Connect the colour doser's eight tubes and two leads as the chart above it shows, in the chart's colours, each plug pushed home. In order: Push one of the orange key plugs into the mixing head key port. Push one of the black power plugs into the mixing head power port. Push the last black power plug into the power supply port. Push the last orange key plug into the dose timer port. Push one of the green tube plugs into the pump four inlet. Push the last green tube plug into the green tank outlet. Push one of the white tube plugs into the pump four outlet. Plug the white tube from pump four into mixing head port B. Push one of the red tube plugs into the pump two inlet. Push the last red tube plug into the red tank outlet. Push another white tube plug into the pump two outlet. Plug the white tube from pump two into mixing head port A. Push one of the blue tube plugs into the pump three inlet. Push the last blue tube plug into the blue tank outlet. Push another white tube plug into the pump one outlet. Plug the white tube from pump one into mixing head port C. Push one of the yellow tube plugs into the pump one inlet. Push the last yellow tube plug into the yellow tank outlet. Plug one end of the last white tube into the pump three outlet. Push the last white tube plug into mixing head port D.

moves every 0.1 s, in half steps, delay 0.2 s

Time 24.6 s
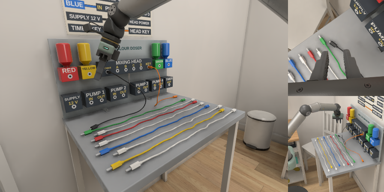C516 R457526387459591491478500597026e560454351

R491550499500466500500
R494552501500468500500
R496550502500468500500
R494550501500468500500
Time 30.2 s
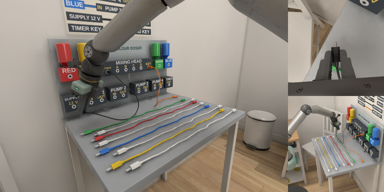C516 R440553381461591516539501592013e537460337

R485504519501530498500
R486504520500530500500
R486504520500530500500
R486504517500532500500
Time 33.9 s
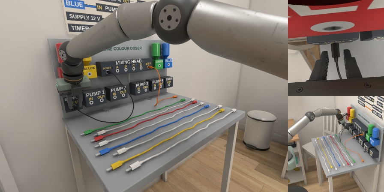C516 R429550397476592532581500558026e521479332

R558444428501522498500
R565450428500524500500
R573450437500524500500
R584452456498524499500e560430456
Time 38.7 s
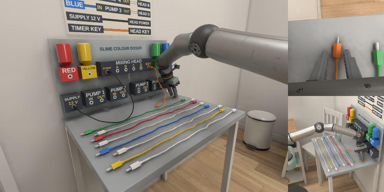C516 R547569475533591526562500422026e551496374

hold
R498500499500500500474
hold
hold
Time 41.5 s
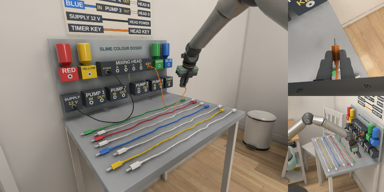C516 R557553472487591540595500531012e584462369

R481504523499472502500
R481506523499472502500
R485506521500476500500
R487502515502482501500
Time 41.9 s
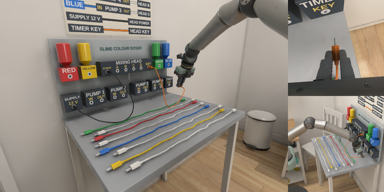C516 R553554478478591536586500551012e588470376

R493500507502490501500
hold
hold
hold
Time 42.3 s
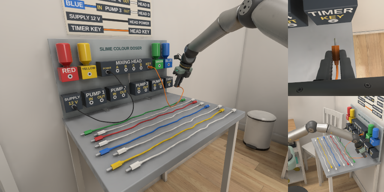C516 R551554480474591533579500561012e589473378

R489500516500498500500
R477500530500496500500
R477504530500496500500
R483500525
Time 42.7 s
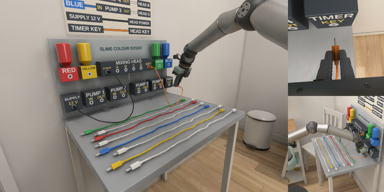C516 R548554484474591533578500562012e587478380

R484500523
R483500520
R481502523
R483502520
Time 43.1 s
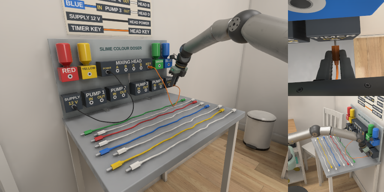C516 R545554488474591532578500563012e584486383

R486502517
hold
R497502505
R501502498
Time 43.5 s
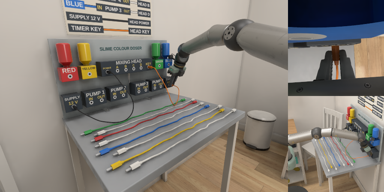C516 R544554489474591531578500563012e582491384

R502502497
hold
hold
R502500497500500500514
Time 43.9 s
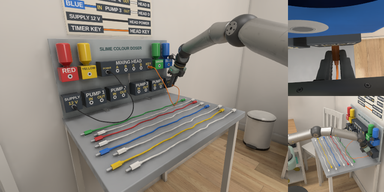C516 R544554489473590533578500563012e584487383

hold
R501500498
hold
R500498500
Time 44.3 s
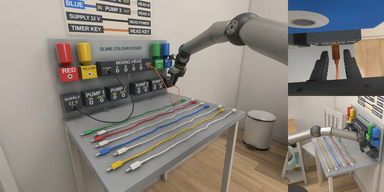C516 R544555489473590533578500563026e584486383

R503486495500506500500
R509474491502516501500
R513462485503524502500
R516456477503530502500
R523458467502532501500
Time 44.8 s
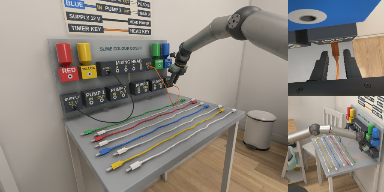C516 R546549487476590537584500554026e584478380

R530464460502534501500
R536468459504536501500
R535468456504534501500
R534472455503534500500
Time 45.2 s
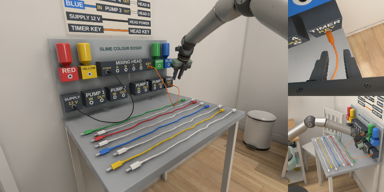C516 R552541479486588545595500530026e582462369

R534472455503536500500
R528476456503536500500
R524480458503536500500
R511492459503534500500
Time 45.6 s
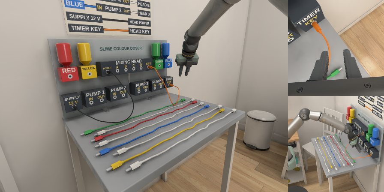C516 R559535469498587550600500503026e577451357

R499502463504534498500
R487516466504536498500
R474526467504536498500
R467532470504536498500
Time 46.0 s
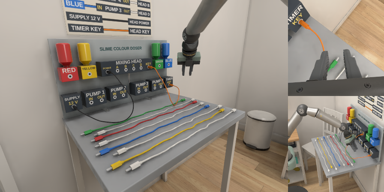C516 R560535460512585551597500476026e567448349

R462536474504536498500
R464542475504534498500
R469544478504534498500
R479544485502534497500
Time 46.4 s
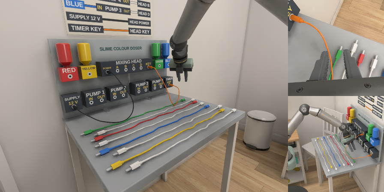C516 R552543454527584548587500451026e551455345

R487548491502532497500
R498550499504532498500
R508552506502530497500
R509544509501524498500
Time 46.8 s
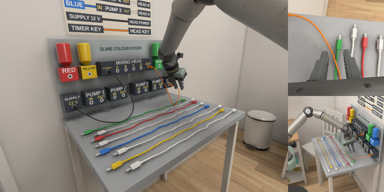C516 R549553452540582541572500430026e540466347

R507532507501520498500
R505516503
R502506501500502500500
R501500498
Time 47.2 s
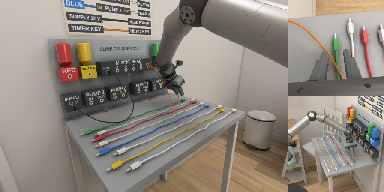C516 R551561453547581535561499421026e536475351

hold
R500500503
R517498514
R530502523
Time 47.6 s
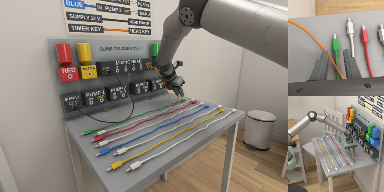C516 R551561453547581536561500421026e536475352

R527520521
R514538512
R503542502
R497536498
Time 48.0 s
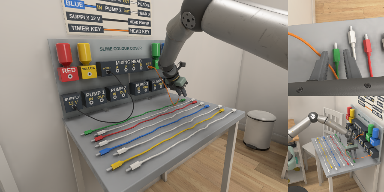C516 R556565457547581535561500421026e538478356

R495520497
R500508497
hold
hold
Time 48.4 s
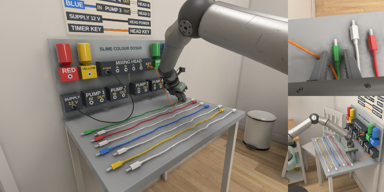C516 R555569457547581536561500421026e537480356

hold
R500506497498500499474
hold
R500504497497500500500
R502506497
R502498497497496500500
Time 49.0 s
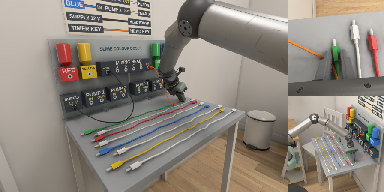C516 R555569457547580537561501421014e537480356

R501484496498488499500
R497466493498480499500
R495450494500474500500
R499450484500468500500
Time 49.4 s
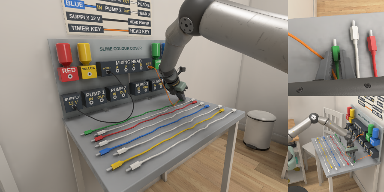C516 R555567457545581539566500425013e538475354

R503460468500466500500
R509470452500466500500
R513476443500466500500
R512480440498466499500
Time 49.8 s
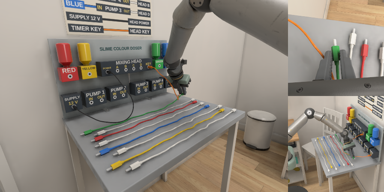C516 R555557452534581548582500443013e543460345

R511480442497464500500
R502476448499464502500
R492472455500466500500
R477478474498466499500
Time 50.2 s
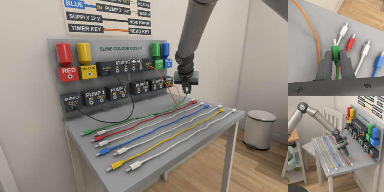C516 R558552439519581555595500468013e553446335

R466486500498464499500
R460496523497464500500
R455504537496466502500
R456510542494466501500
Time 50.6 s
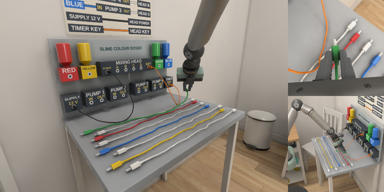C516 R552548435504581558600499495013e563441335

R457512543493464500500
R458512546493464500500
R458512546494466501500
R457514543499468502500
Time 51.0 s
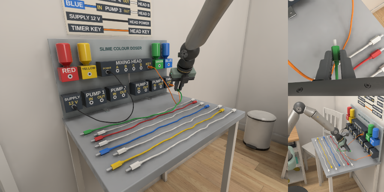C516 R542550445489584553598499521013e575445349

R460512540505468503500
R462510537507470505500
R464508534508472506500
R467506530507476505500
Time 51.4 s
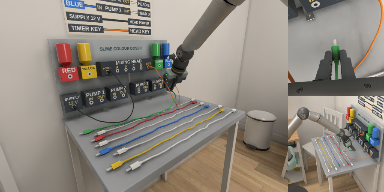C516 R533553454475583549589500545013e584453361

R472504527503480502500
R480504518500486500500
R493502507500492500500
hold
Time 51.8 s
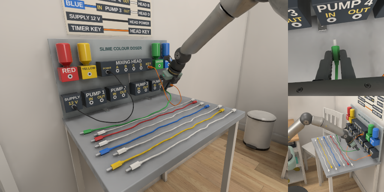C516 R526554461465581547580500559013e589460368

hold
hold
R500500500
hold
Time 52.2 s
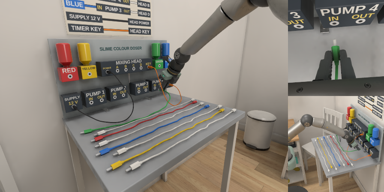C516 R526554461464581546579500561013e590460369

hold
hold
R489500516500502500500
R478498531500504500500
R477500533498504499500
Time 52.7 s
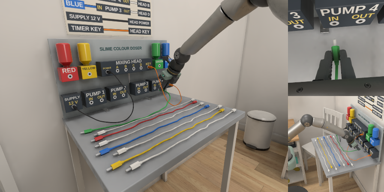C516 R525554461464581546579500561013e589461369

R481498528
R484500523
R485498519
R482498522
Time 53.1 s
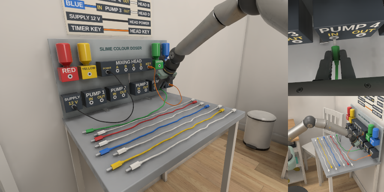C516 R521554468466582546580500559014e584467373

R481498523
R482498522
R486498520
R494500508
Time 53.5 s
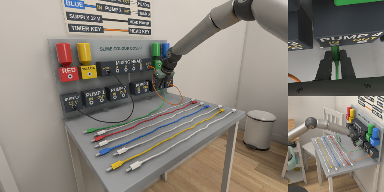C516 R519554470467584544580500560013e583469374

R501500498
R502500497
hold
hold
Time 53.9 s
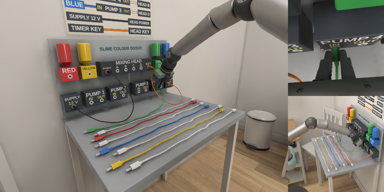C516 R519554470466582546580500559013e583468373

R502498497500500500513
hold
hold
hold
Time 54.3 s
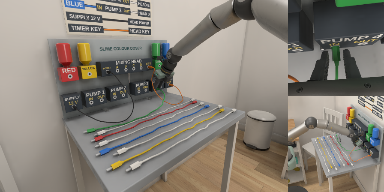C516 R519554470466581547580500559026e583468373

R503490495500498500500
R513472485500492500500
R526456469500486500500
R539446451500482500500
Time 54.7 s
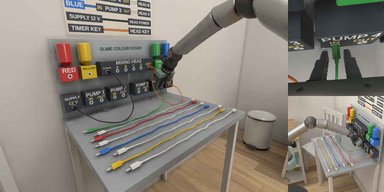C516 R520551468464581546579500562026e586465372

R549442437498478499500
R555444429498476499500e590454458
R551448423497476500500
R543450418497474500500
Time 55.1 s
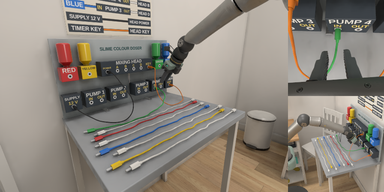C516 R530539455458582540568499573026e602454364

R523454411498474499500
R499458407498474499500
R470466406498474499500
R446478413498474499500
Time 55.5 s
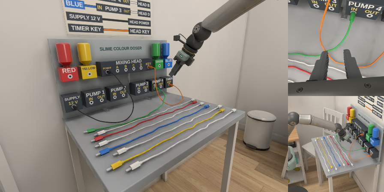C516 R535528436452582531553499585026e615446352

R427488420497474500500
R418494428497474500500
R414496435498476499500
R410500437498476499500
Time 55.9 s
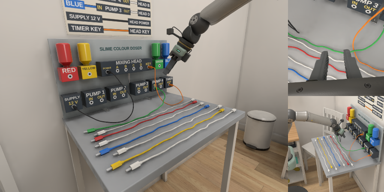C516 R518524417447582519533500594026e613443348

R410502440500476500500
R411502443500476500500
R411500443500476500500
R409502441500476500500
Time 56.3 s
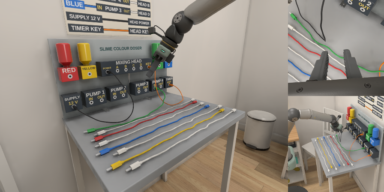C516 R498525403445583509515500599026e603444352

R411500443500478500500e450520526
R411500443500478500500
R412506444500476500500
R412514444500474500500
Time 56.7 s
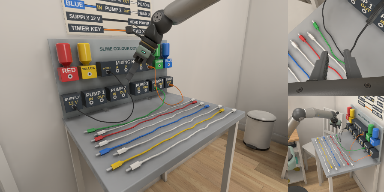C516 R481525392444583500500500600026e592448357

R418528450500474500500
R428548460500474500500
R445568471500474500500
R461582483500476500500
